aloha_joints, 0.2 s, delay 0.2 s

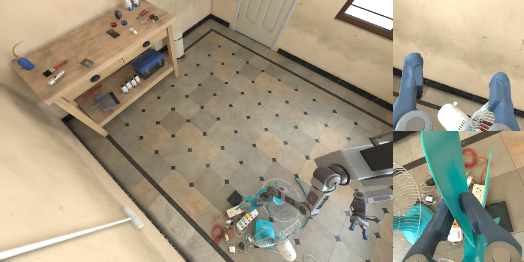R joints 44 8 -9 82 54 56 -78, 153 -472 511, 45 -60 -66, -83 -56 -6, 2. L joints 48 33 62 98 -64 3 54, 388 20 764, 71 -69 15, -70 -71 9, 72. Torso joints 353. Base. Camera 34 -938 1884, -41 7 -91, 17 99 0
[0.846, 0.575, 1.080, 1.709, -1.119, 0.048, 0.938, 1.00, 0.776, 0.144, -0.161, 1.428, 0.934, 0.973, -1.353, 0.03, 0.353, 0.000, 0.000, 0.000]

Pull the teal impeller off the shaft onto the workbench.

[0.846, 0.574, 1.080, 1.709, -1.119, 0.048, 0.939, 1.00, 0.817, 0.176, -0.385, 1.726, 0.794, 1.006, -1.415, 0.00, 0.353, 0.000, 0.000, 0.000]
